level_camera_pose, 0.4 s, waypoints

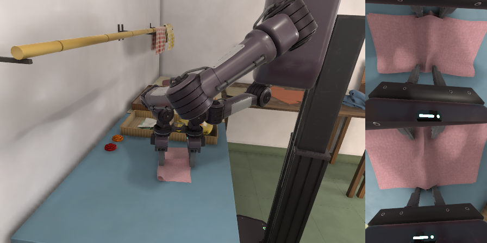R 68 534 812, 1 100 0, -5 0 100, 31. L -55 533 810, 0 100 0, 0 0 -100, 32. Base. Camera 547, 2 40 91, 100 -6 0
R517633453501600500495500600031 L486633453500600500500500400032 B500500500

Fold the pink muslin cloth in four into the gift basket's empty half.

R517634453502600500495500600023 L487634452500600500499500400023 B499500500
